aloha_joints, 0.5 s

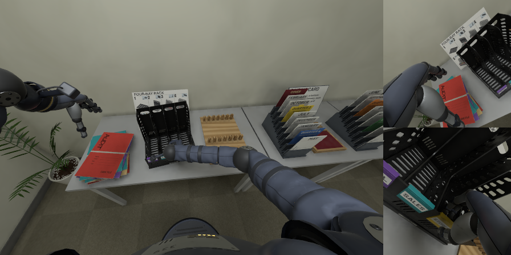R joints 50 4 -89 72 11 -73 69, 540 40 865, 5 -24 -97, 99 17 1, 22, tips 14 28 125, 23 65 125, 6 66 126, -10 41 64, -22 40 56. L joints 49 64 -22 127 64 -98 43, 469 308 1244, 0 0 -100, -100 0 0, 96, tips 15 12 123, 21 -106 124, 4 -106 125, -12 -107 122, -28 -104 102. Torso joints 853. Base. Head -6 49. Camera 128 -7 1561, 66 -6 -75, -10 -100 0
[0.847, 1.117, -0.383, 2.217, 1.121, -1.717, 0.747, 1.00, 0.015, 0.012, 0.123, 0.021, -0.106, 0.124, 0.004, -0.106, 0.125, -0.012, -0.107, 0.122, -0.028, -0.104, 0.102, 0.874, 0.063, -1.559, 1.248, 0.190, -1.282, 1.205, 0.23, 0.014, 0.028, 0.125, 0.023, 0.065, 0.125, 0.006, 0.066, 0.126, -0.010, 0.041, 0.064, -0.022, 0.040, 0.056, 0.853, 0.000, 0.000, 0.000, -0.098, 0.852]

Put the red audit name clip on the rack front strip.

[0.846, 1.118, -0.383, 2.218, 1.121, -1.717, 0.747, 1.00, 0.015, 0.012, 0.123, 0.021, -0.106, 0.124, 0.004, -0.106, 0.125, -0.012, -0.107, 0.122, -0.028, -0.104, 0.102, 0.891, 0.079, -1.536, 1.301, 0.215, -1.325, 1.182, 0.24, 0.014, 0.028, 0.125, 0.023, 0.066, 0.125, 0.006, 0.066, 0.126, -0.010, 0.040, 0.065, -0.022, 0.040, 0.059, 0.853, 0.000, 0.000, 0.000, -0.096, 0.852]
